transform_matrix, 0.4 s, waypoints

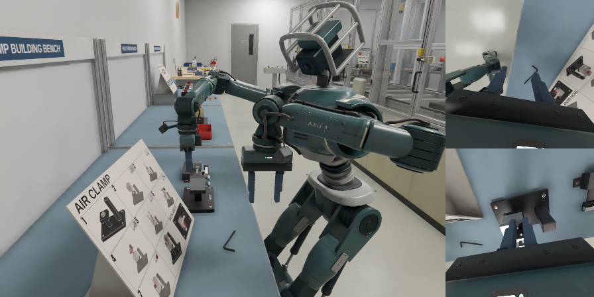R 502 -17 131, -2 0 -100, -22 -98 0, 13. L 383 358 180, 1 0 -100, 98 -21 1, 50. Base. Camera 661 1001 517, -25 -92 -30, -97 26 0
right matrix: 0.975 -0.219 -0.021 0.502 -0.219 -0.976 0.005 -0.017 -0.021 0.000 -1.000 0.131; gripper: 0.013
left matrix: 0.215 0.977 0.010 0.383 0.977 -0.215 0.002 0.358 0.004 0.009 -1.000 0.180; gripper: 0.050
base: 0.000 0.000 0.000

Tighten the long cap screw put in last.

right matrix: 0.980 0.198 -0.020 0.502 0.198 -0.980 0.000 -0.014 -0.020 -0.004 -1.000 0.131
left matrix: 0.215 0.977 0.010 0.382 0.977 -0.215 0.002 0.358 0.004 0.009 -1.000 0.180
